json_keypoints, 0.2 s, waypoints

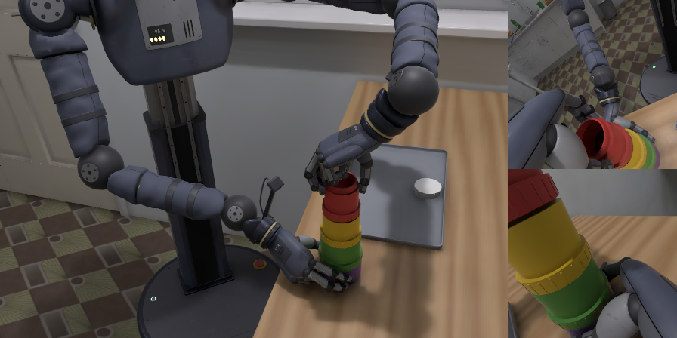R 537 176 23, 14 84 -53, 99 -16 1, 74, tips 15 1 125, 23 90 126, 6 91 125, -10 43 56, -22 42 51. L 537 178 221, 1 -1 -100, 50 87 0, 52, tips 16 -9 124, 23 -76 125, 6 -76 125, -10 -43 56, -22 -42 51. Base. Camera 1180 -167 792, -78 23 -59, 34 94 -8
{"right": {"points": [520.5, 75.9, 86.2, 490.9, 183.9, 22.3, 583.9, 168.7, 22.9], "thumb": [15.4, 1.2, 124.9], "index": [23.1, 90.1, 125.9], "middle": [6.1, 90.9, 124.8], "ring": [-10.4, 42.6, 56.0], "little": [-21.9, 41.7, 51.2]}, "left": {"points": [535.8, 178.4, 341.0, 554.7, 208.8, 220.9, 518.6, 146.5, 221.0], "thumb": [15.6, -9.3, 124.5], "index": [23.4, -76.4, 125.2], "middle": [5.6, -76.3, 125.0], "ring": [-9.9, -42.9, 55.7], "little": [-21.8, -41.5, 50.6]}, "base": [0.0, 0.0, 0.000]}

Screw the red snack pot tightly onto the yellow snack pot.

{"right": {"points": [522.2, 75.1, 85.8, 497.5, 181.7, 22.1, 577.0, 170.0, 22.4], "thumb": [15.6, 32.0, 122.9], "index": [22.9, 75.0, 125.7], "middle": [6.8, 76.7, 122.7], "ring": [-10.2, 42.5, 56.1], "little": [-21.2, 40.8, 51.8]}, "left": {"points": [535.3, 178.1, 338.8, 559.0, 194.2, 218.8, 511.6, 161.7, 218.8], "thumb": [14.6, -42.3, 118.5], "index": [22.5, -61.8, 122.3], "middle": [6.3, -59.9, 121.0], "ring": [-9.9, -43.0, 55.4], "little": [-21.1, -40.7, 51.2]}}
